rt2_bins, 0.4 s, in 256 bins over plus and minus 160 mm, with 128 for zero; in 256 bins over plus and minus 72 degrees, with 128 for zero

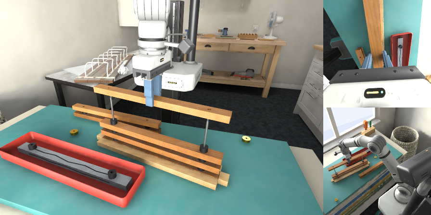R 622 195 223, 0 0 -100, 99 -11 0, 29. Base. Camera 1041 370 429, -84 -30 -45, -34 94 1

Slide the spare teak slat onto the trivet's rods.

0 128 128 121 128 128 128 255 128 128 128
